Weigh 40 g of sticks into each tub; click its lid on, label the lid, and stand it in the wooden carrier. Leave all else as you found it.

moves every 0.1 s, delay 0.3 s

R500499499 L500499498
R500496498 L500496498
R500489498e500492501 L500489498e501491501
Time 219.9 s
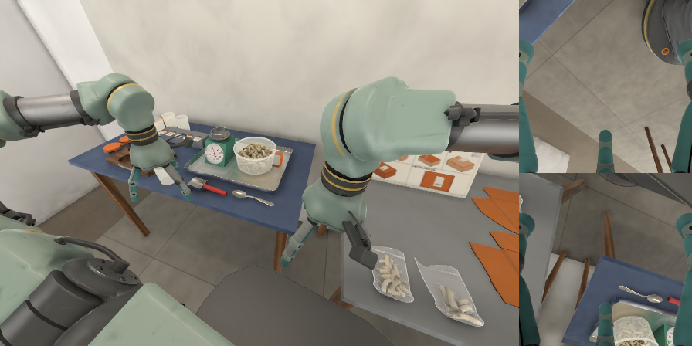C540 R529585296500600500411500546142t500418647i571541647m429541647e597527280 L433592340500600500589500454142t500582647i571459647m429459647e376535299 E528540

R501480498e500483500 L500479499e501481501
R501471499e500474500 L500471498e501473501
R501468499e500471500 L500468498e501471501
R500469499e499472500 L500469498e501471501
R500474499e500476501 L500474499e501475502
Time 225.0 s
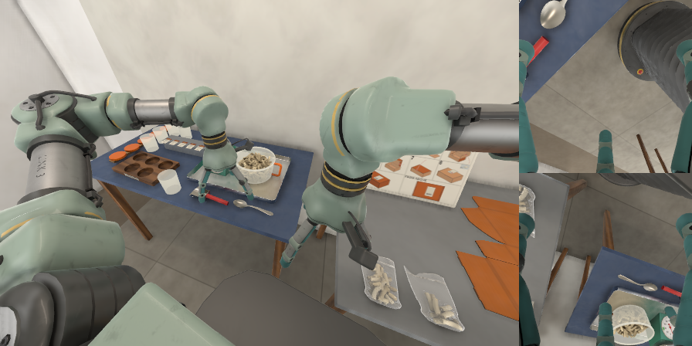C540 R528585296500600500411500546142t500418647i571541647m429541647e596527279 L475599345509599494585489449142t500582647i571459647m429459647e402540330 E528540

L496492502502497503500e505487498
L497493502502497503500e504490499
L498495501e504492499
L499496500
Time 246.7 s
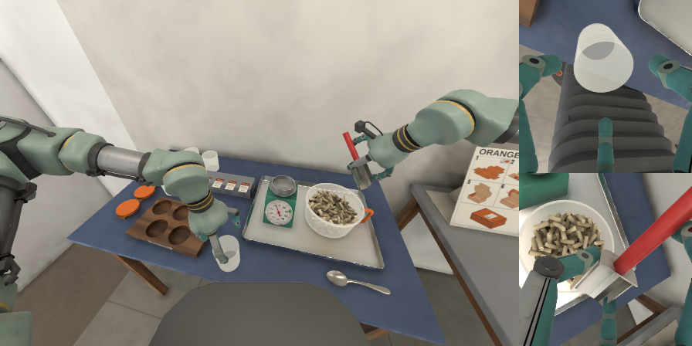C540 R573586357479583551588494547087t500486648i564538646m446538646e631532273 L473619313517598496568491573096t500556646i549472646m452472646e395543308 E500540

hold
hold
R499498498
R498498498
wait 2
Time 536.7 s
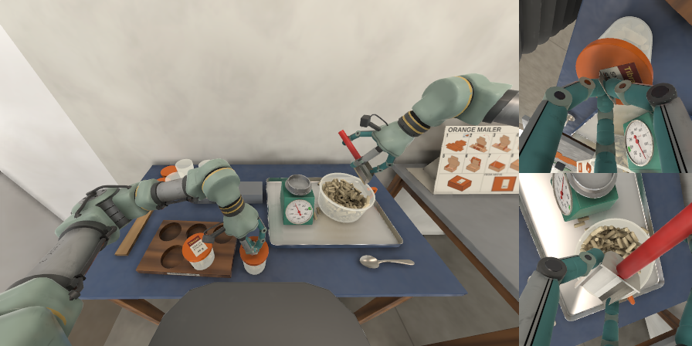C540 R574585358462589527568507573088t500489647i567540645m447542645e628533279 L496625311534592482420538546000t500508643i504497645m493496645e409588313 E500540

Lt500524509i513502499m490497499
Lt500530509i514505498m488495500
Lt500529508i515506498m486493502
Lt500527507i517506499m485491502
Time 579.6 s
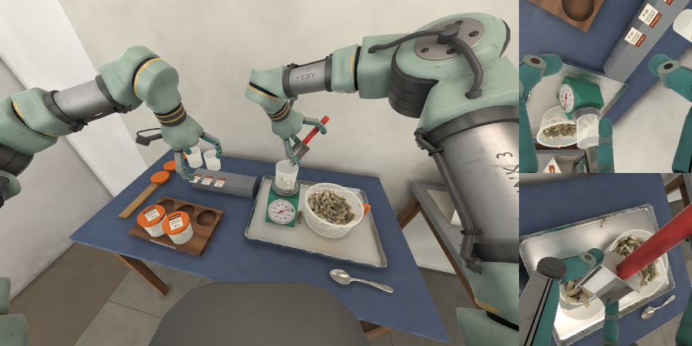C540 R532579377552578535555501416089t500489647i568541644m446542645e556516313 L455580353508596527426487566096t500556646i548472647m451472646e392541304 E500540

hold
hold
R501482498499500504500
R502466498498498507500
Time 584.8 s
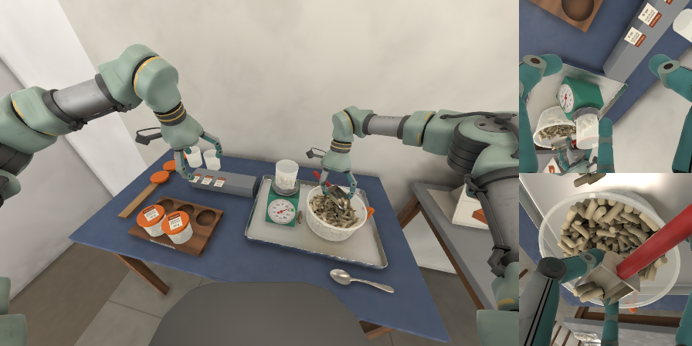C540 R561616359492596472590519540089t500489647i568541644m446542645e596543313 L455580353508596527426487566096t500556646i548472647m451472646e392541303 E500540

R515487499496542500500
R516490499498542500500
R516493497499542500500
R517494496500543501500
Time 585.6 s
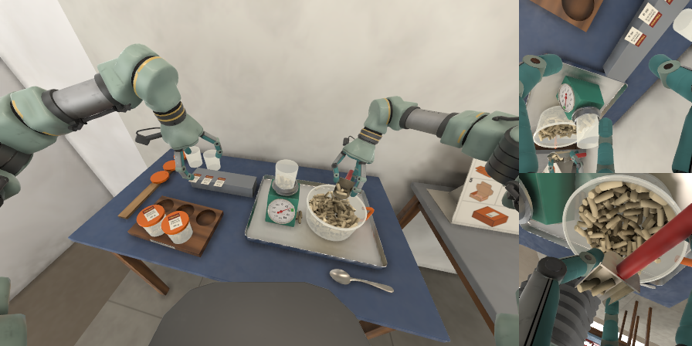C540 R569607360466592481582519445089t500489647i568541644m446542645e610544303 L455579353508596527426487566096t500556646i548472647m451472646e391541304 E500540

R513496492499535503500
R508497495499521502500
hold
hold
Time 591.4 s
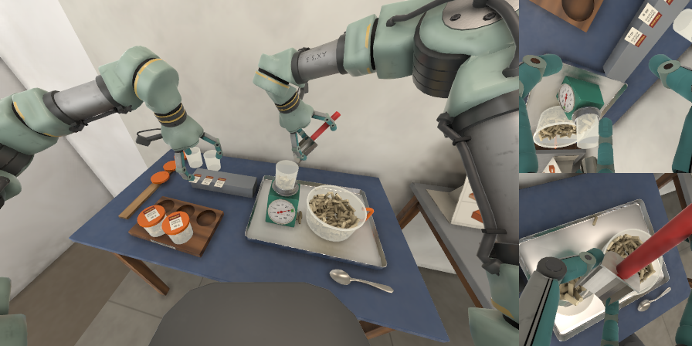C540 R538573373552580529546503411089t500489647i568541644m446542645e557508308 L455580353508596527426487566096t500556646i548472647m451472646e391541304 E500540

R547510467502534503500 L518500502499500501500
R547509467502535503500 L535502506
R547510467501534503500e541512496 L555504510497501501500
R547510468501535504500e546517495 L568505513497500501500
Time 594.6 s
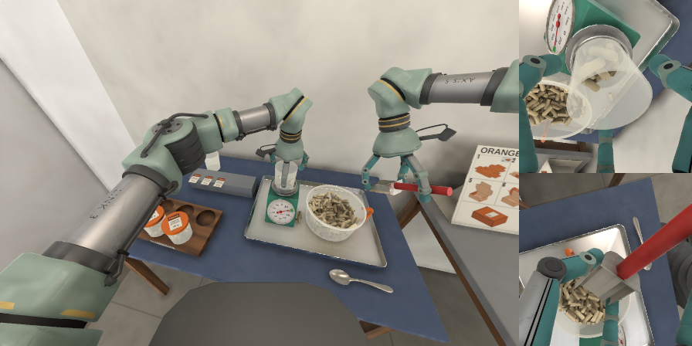C540 R591585335531588465417507445089t500489647i568541644m446542645e607519294 L522602367504598517427492568096t500556646i548472647m451472646e458551323 E500540

Lt500488500i490506500m511506500
Li490506500
Lt500489500i490506500m511506500
Lt500489500i489506500m510506500
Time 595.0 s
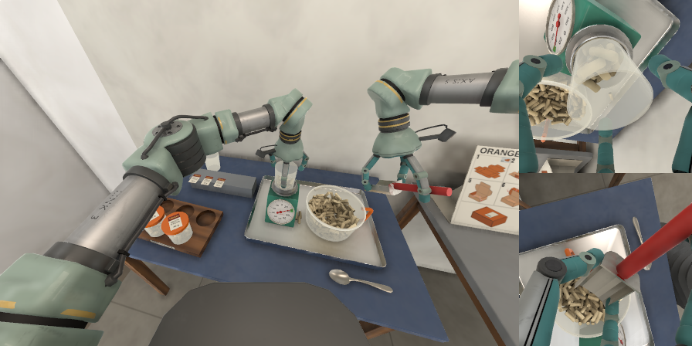C540 R591586335531588465417507445089t500489647i568541644m446542645e608519295 L522603367505598517427492568093t500554646i547473647m453473646e458551323 E500540

Lt500498500i497502500m503502500
Lt500496499i493504499m507504499
Lt500495499i492505498m508505498
L499496498t500494499
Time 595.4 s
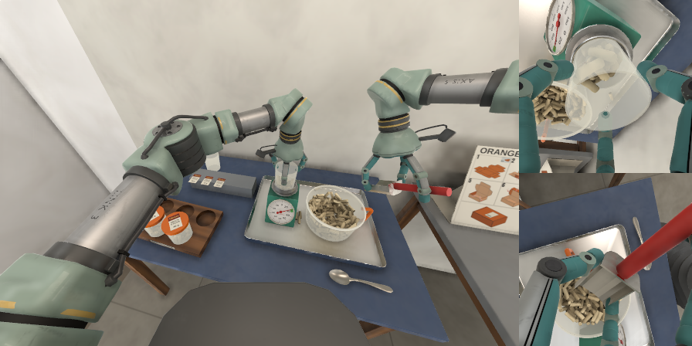C540 R591586335531588465417507445089t500489647i568541644m446542645e608520295 L522603367505598517427492568071t500543647i538478647m462478647e458551323 E500540

L498482498
L495467497
L479459491500495500500m507504499
L459464484500491500500
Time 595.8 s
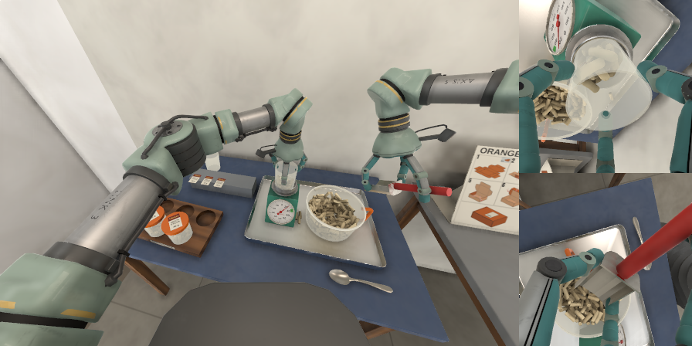C540 R591586335531588465417507445089t500489647i568541644m446542645e607520295 L522602367504598517427492568071t500544647i538479647m463479646e458551323 E500540

L440479478500486500500
L430493475500483500500
L427503474499482500500
L427507473499482500500
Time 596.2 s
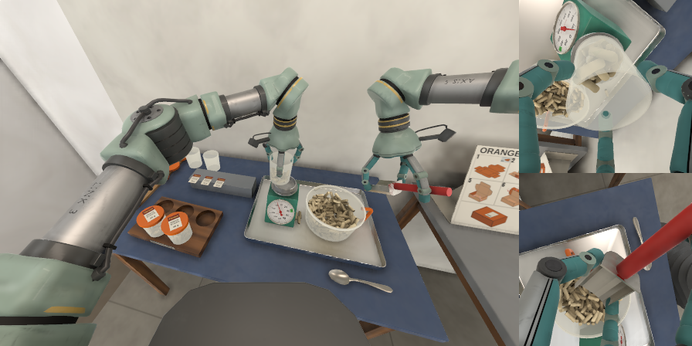C540 R591586335531588465417507445089t500489647i568541644m446542645e607519295 L517592365504598517424492565071t500544647i538479647m463479646e452544323 E500540

L428508473499482500500
L428507473500482500500
L427507473499482500500
L427507473499482501500
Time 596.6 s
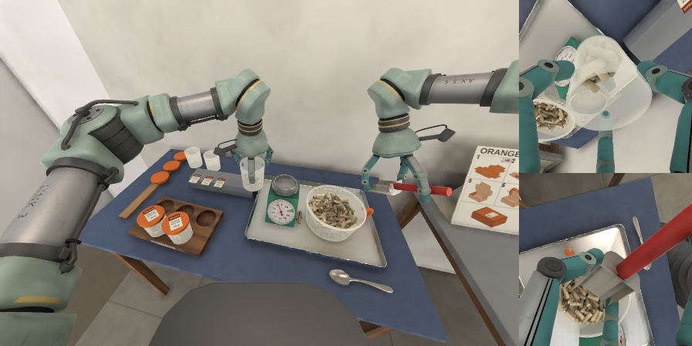C540 R592586335531588465417507445089t500489647i568541644m446542645e608520295 L491591356500598518412492546071t500544647i538479647m463479646e429544321 E500540

L427508473499482501500
L428508473500482501500
L428508474500482500500
L428507474500483500500
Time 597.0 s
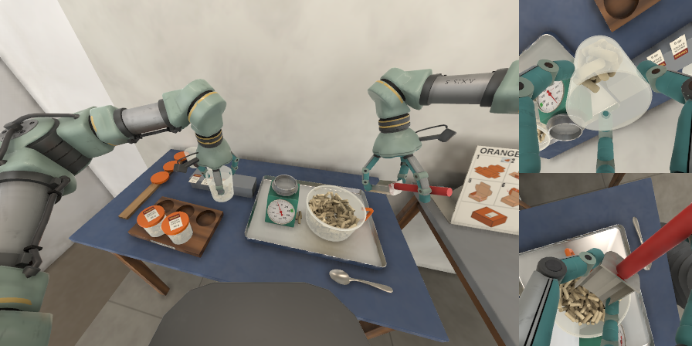C540 R592586335531588465417507445089t500489647i568541644m446542645e608520295 L466594347496598517404492526071t500544647i538479647m463479646e405547314 E500540

L428507474499483500500
L428507473499483500500
L428508473499482500500
L428508473500482501500
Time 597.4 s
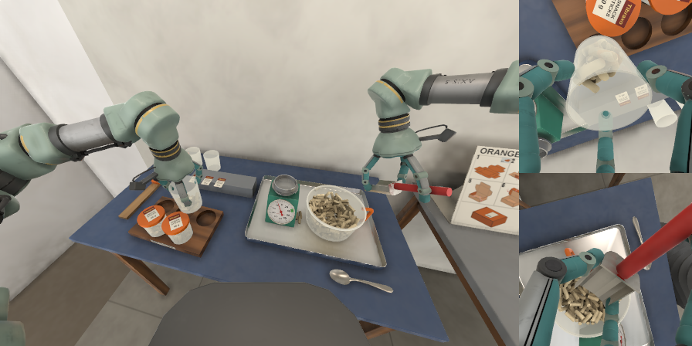C540 R592586335531588465417507445089t500489647i568541644m446542645e608520295 L442597339493598516400492506071t500544647i538479647m463479646e385550301 E500540

L428507473500482501500
L430506474500483501500
L437506477500484500500
L448505481500487500500
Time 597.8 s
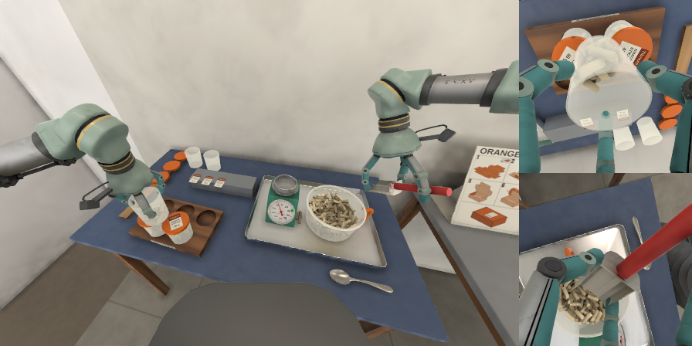C540 R592586335531588465417507445089t500489647i568541644m446542645e608520295 L417600330490599514401492485071t500544647i538479647m463479646e369553283 E500540

L467503487500491500500
hold
hold
L501498500500500501500
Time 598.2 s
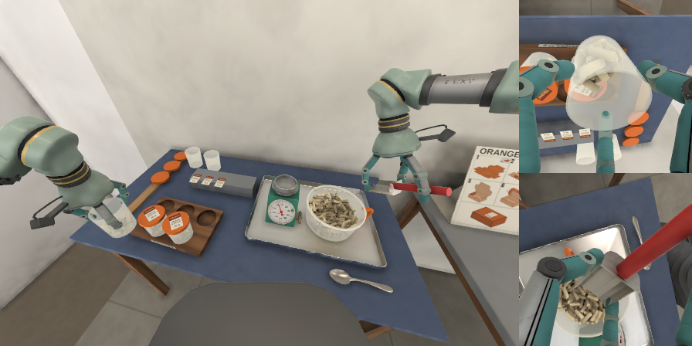C540 R592586335531588465417507445089t500489647i568541644m446542645e608520295 L398603323488599512405493469071t500544647i538479647m463479646e359556263 E500540

hold
L501498499
hold
hold
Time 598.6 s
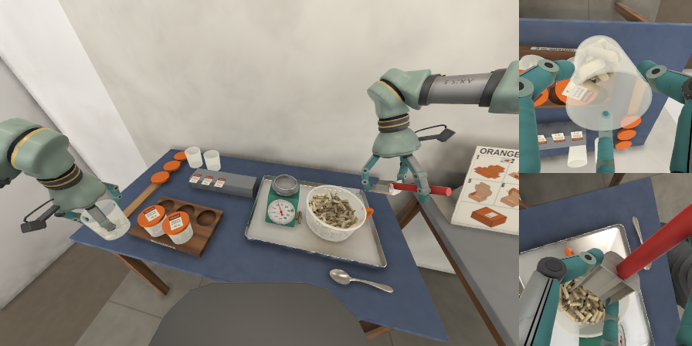C540 R592586335531588465417507445089t500489647i568541644m446542645e608520295 L394603322487599512407492465071t500544647i537479647m463479646e358557260 E500540

Li494505499m506505499
L502498499
hold
hold
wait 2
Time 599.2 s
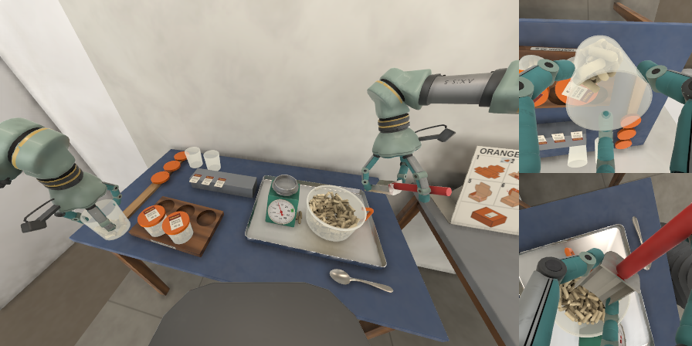C540 R592586335531588465417507445089t500489647i568541644m446542645e608520295 L394603322487598512407492465071t500544647i538479647m463479646e358557260 E500540

B499503496
B496508490
B494515483
B491522476
B489529469
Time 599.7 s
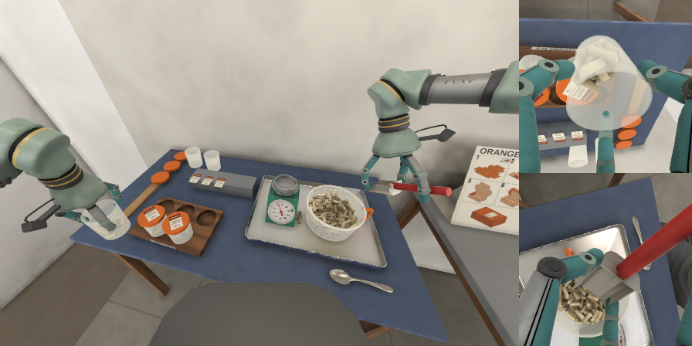C540 R592586335531588465417507445089t500489647i568541644m446542645e608520295 L394603321487598512407492465071t500544647i538479647m463479646e358557260 E500540

B486535461
B485540455
B483546449
B481551443
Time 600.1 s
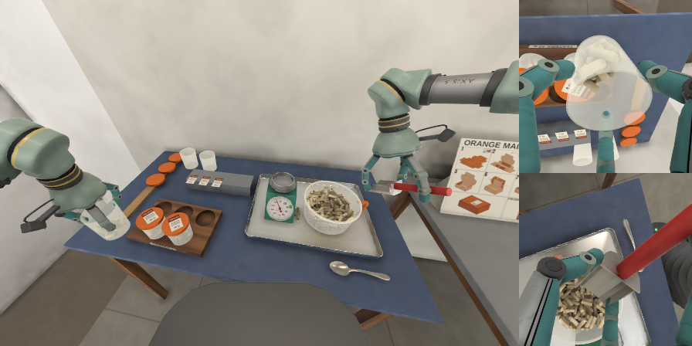C540 R592586335531588465417507445089t500489647i568541644m446542645e607520295 L394603321487598512407492465071t500544647i538479647m463479646e357557260 E500540

B480556438
B479560433
B478564429
B476567425
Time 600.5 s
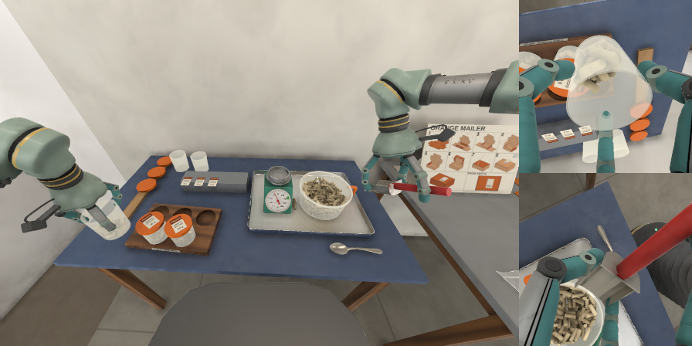C540 R592586335531588465417507445089t500489647i568541644m446542645e607520295 L394603321487598512407492465071t500544647i538479647m463479646e357557260 E500540

B475570423
B475572420
B475574419
B475575417
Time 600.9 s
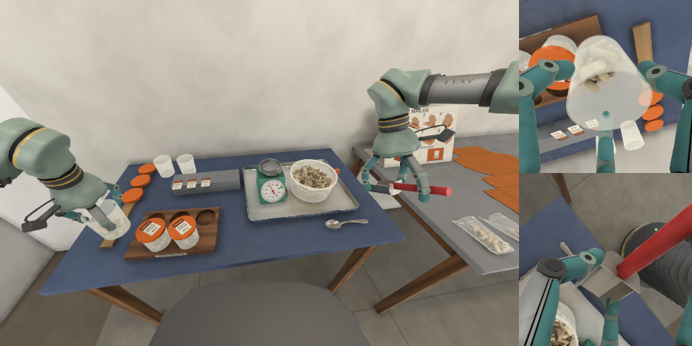C540 R592586335531588465417507445089t500489647i568541644m446542645e608520295 L394603322487598512407492465071t500544647i538479647m463479646e358557261 E500540

B475575417
B475574417
B475573419
B475572421
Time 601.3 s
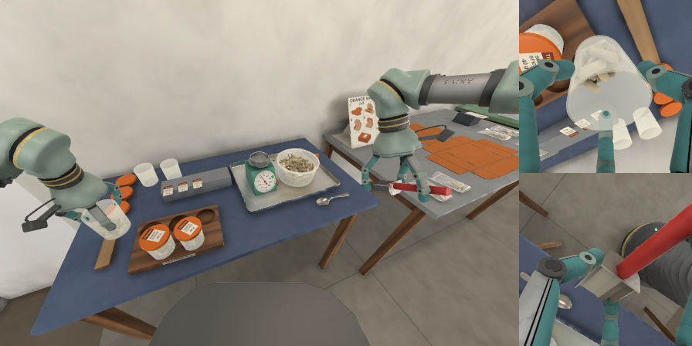C540 R592586335531588465417507445089t500489647i568541644m446542645e608520296 L394603322487598512407492465071t500544647i538479647m463479646e358557261 E500540

B476570423
B477567426
B478563429
B478560434
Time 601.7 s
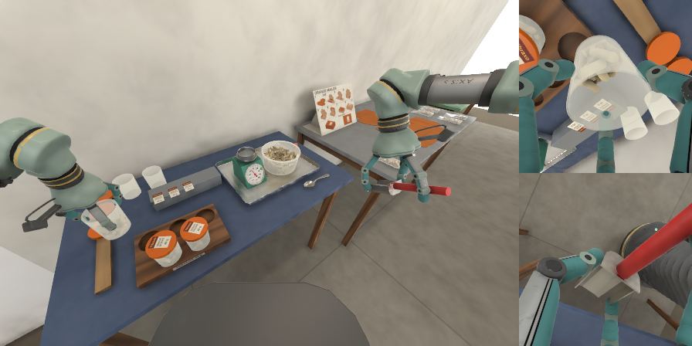C540 R592586335531588465417507445089t500489647i568541644m446542645e608520296 L394603322487598512407492465071t500544647i538479647m463479646e358557261 E500540

B480555438
B481551444
B483545449
B485540456
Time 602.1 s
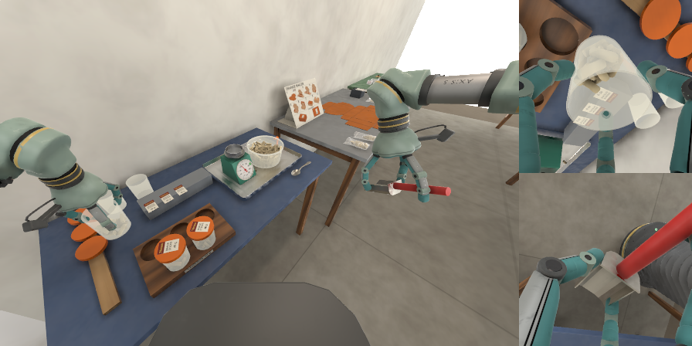C540 R592586335531588465417507445089t500489647i568541644m446542645e608520296 L394603322487598512407492465071t500544647i538479647m463479646e359557261 E500540

B488533462
B489527470
B491521476
B494515484
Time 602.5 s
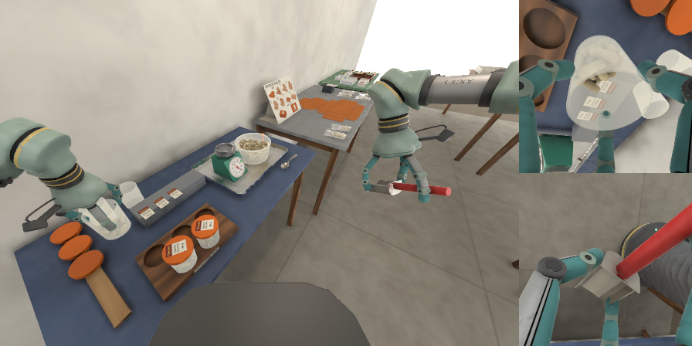C540 R592585335531588465417507445089t500489647i568541644m446542645e609520296 L395603322487598512407492465071t500544647i538479647m463479646e359557261 E500540

B497508491
hold
hold
hold
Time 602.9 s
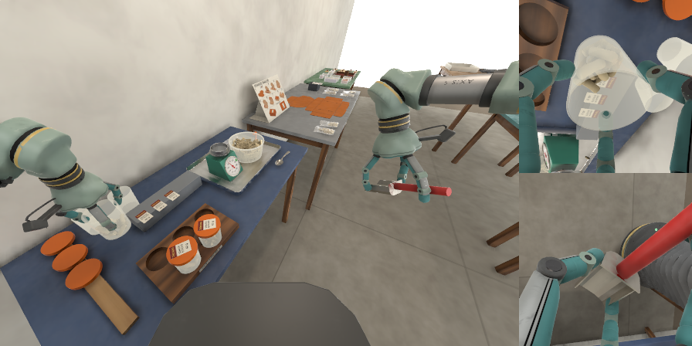C540 R592586335531588465417507445089t500489647i568541644m446542645e609520296 L395603322487598512407492465071t500544647i538479647m463479646e359557261 E500540

hold
hold
L497517496
L494535495
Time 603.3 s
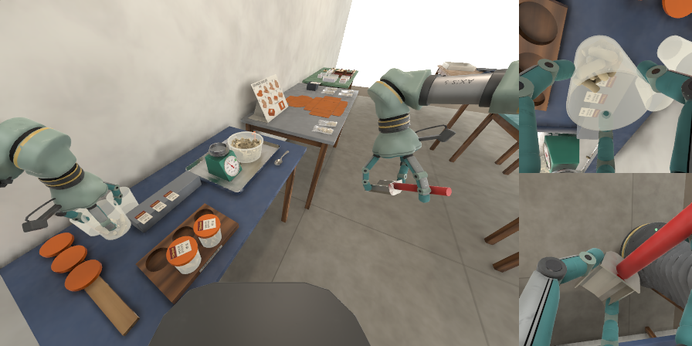C540 R592586335531588465417507445089t500489647i568541644m446542645e608520295 L394603322487598512407492465071t500544647i538479647m463479646e358557260 E500540

L492550494
L492553494
R501499499 L492553493
L492551493
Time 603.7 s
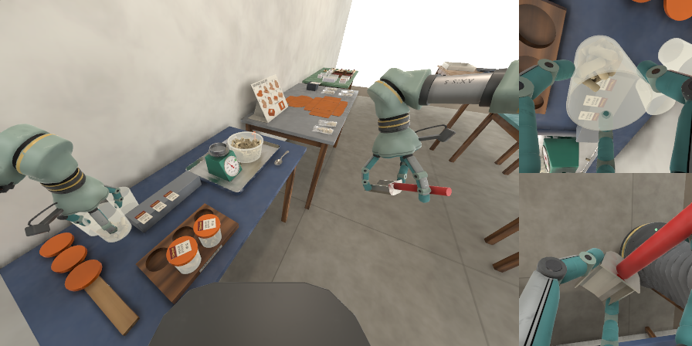C540 R592586335531588465417507445089t500489647i568541644m446542645e608520295 L394606321487598512407492465071t500544647i538479647m463479646e358558259 E500540

L494538495
L497524497
L500513498
L501509499
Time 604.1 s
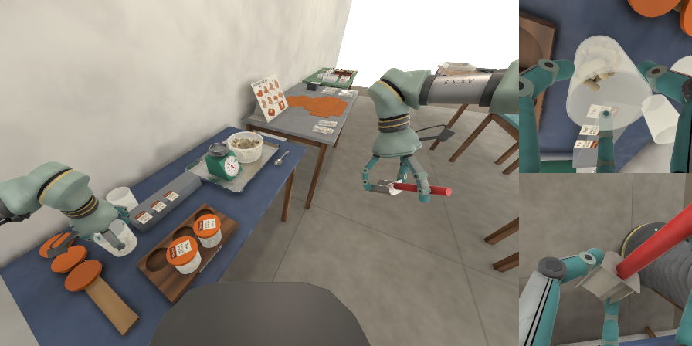C540 R592586335531588465417507445089t500489647i568541644m446542645e608520295 L391626319487599511407492465071t500544647i538479647m463479646e357563255 E500540

L501505499
hold
hold
hold
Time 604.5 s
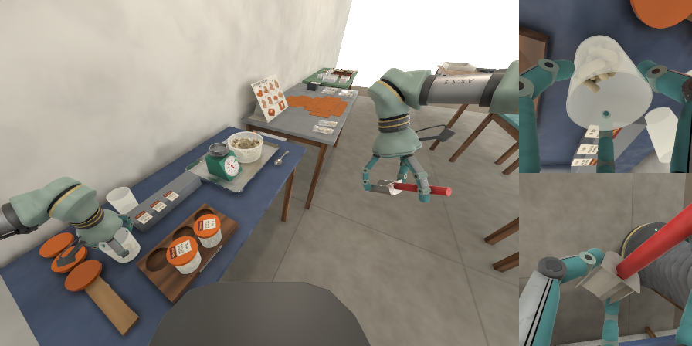C540 R592586335531588465417507445089t500489647i568541644m446542645e608520295 L390634319487598512407492465071t500544647i538479647m463479646e357565255 E500540

Lt500497499i497502499m503502499
Lt500499500i499500500m500500501
Lt500502500i501499500m499499500
Lt500503500i502499500m498499500
Lt500504500i504498500m497498500
Lt500507500i507496500m493496500
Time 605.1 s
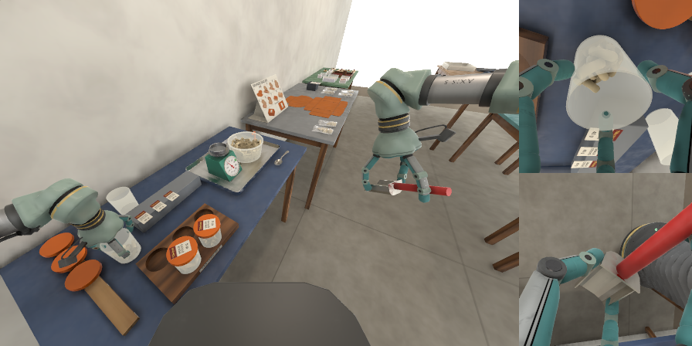C540 R592586335531588465417507445089t500489647i568541644m446542645e608520295 L390635319487598512407492465072t500544646i538479647m462479646e357565255 E500540

Lt500510500i510494500m491494500
Lt500508500i508495500
hold
hold
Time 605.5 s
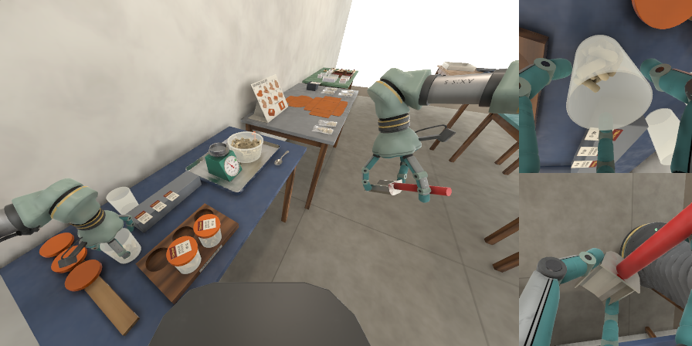C540 R592586335531588465417507445089t500489647i568541644m446542645e608520295 L390635319487598512407492465080t500549647i541477647m459477647e357565255 E500540

L501491499i500499500
L501476499
L498457499
L494442500
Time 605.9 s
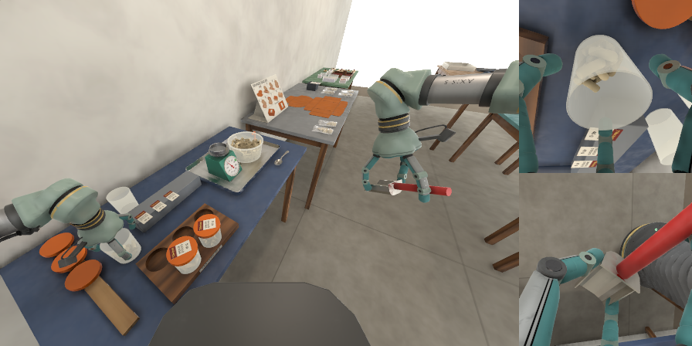C540 R592586335531588465417507445089t500489647i568541644m446542645e608520295 L390635319487598512407492465096t500556647i549472647m452472647e357565255 E500540

L483444501500495499500
L467457503499487497500
L450479505498479496500
L438496507498474495500
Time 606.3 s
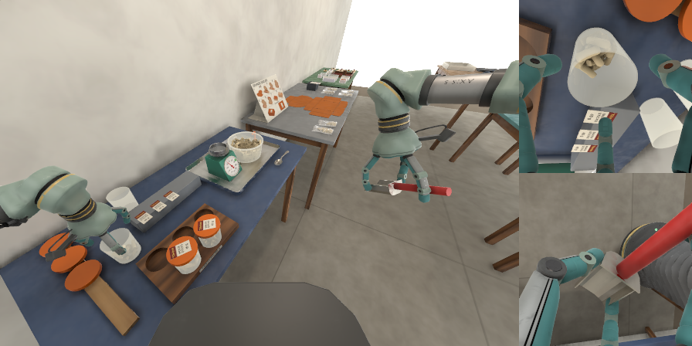C540 R592586335531588465417507445089t500489647i568541644m446542645e608520295 L389624319487598512407492465097t500557647i549472647m452472647e356563253 E500540

R500499499 L433508507498473495500
L431513507499472495500
L431514507499473495500
L431514507499473495500
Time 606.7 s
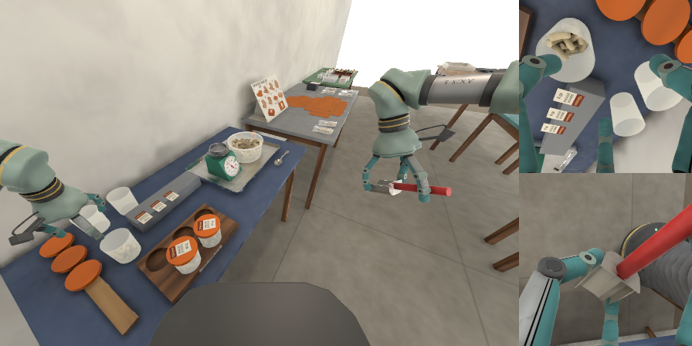C540 R592586335531588465417507445089t500489647i568541644m446542645e608520295 L375613321489599508415495448097t500557647i549472647m452472647e356560250 E500540

Re498500502 L432515507499473495500e504501521
L434516506498472496500
L440519506499474496500
L451524505499480498500
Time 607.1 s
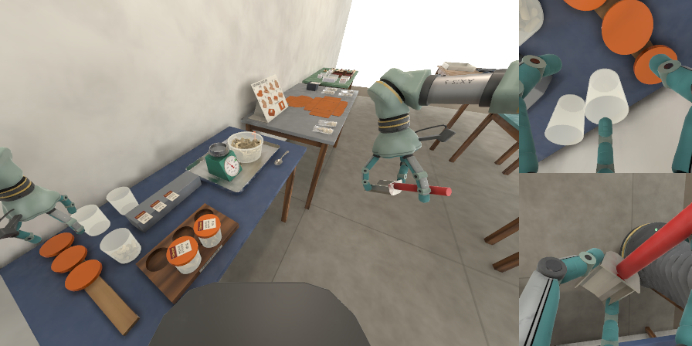C540 R592586335531588465417507445089t500489647i568541644m446542645e608520295 L351618323495600503436499424097t500557647i549472647m452472647e356562250 E500540

L465530503500487499500
L481532501
L493527499
hold
